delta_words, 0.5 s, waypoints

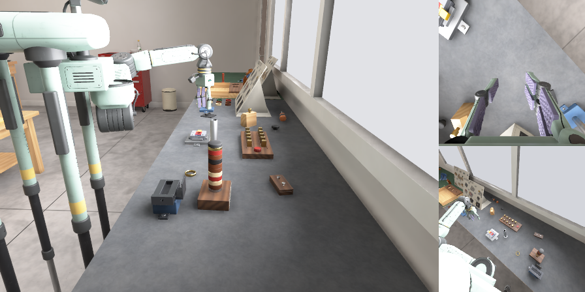R -69 319 1390, 1 100 -2, -61 2 79, 52. Base. Camera 417, 0 36 93, 100 0 0

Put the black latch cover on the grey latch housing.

R right 13 down 15 away 164 tipaway 1 ccw 26 B500500500
